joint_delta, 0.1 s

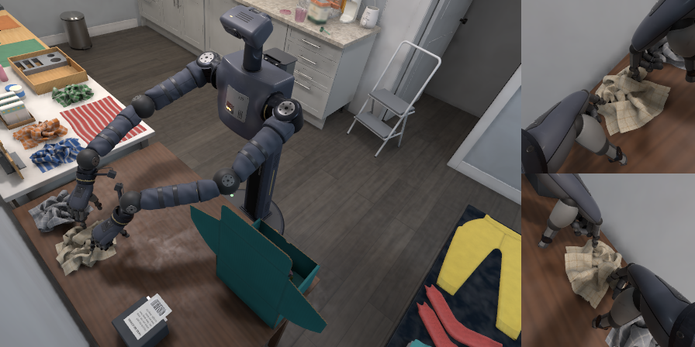R joints 69 14 -70 40 74 -47 -7, 739 -100 51, -4 6 -100, 88 48 -1, 56, tips 15 1 126, 18 95 126, 5 50 103, -12 53 107, -25 60 105. L joints 64 4 -57 41 42 -52 20, 743 42 50, -2 -6 -100, -97 24 0, 72, tips 15 12 123, 15 -105 124, 6 -44 74, -10 -40 67, -21 -39 59. Torso joints 705. Base. Camera 868 768 1057, -55 -44 -71, -70 71 11

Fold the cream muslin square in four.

R500500500500500500500514t500487497i497511498m501494475r502487462l504479458 L500500500500500500500499t500499500i500500500m500500500r500500499l500500500
